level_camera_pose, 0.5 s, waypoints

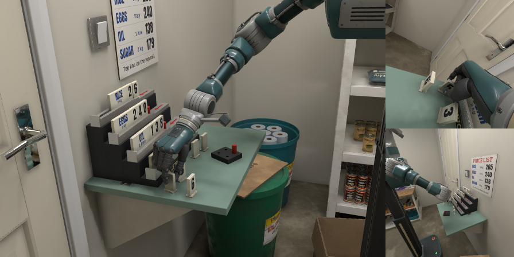R -76 490 876, -17 96 -22, -60 -28 -75, 8, tips 16 30 124, 16 64 125, 6 43 74, -10 40 66, -21 39 59. Base. Camera 1331, -1 37 93, 100 4 0
R481623469483596478440472425008t500500500i500500500m500500500r500500500l500500500 B500500500

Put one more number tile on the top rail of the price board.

R481623469484596479440473425000t499506500i500491500 B499501500
